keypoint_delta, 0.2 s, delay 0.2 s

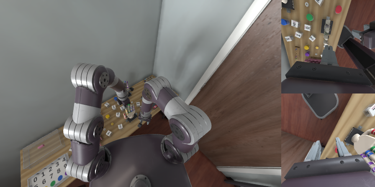R 34 778 297, 0 100 0, -96 0 28, 49. L -119 655 374, 2 100 -3, 63 -4 -78, 1. Base. Camera 940, 0 79 61, 100 0 0

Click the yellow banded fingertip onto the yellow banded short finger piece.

R500500500 L499519503497500504503499497 B500500500
